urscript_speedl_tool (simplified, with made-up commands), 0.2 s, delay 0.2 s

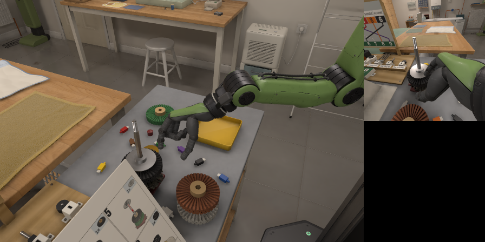R -28 448 438, -33 79 -51, -85 -2 52, 34, tips 15 13 124, 15 80 126, 6 43 73, -10 40 65. Camera 594, -1 63 78, 100 1 0

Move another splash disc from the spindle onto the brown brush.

speedl(in_tool([0.064, 0.088, 0.063, -0.02, -0.01, 0.00]), a=5)
rq_move(164)
set_thumb([0.000, 0.000, 0.000])
set_index([0.000, 0.000, 0.000])
set_middle([0.000, 0.000, 0.000])
set_ring([0.000, 0.000, 0.000])
